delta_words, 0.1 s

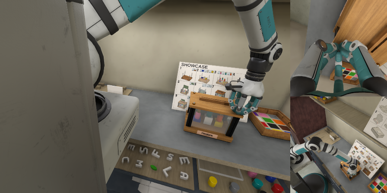R 436 308 503, 1 100 0, 71 0 71, 8, tips 0 -12 145, 11 -4 145, 7 9 145, -7 10 145, -12 -3 146. Base. Camera 486, 3 46 89, 100 -6 0

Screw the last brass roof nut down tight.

R down 1 cw 26 close 8t500509495i488505492m490490492r507491494l515503491
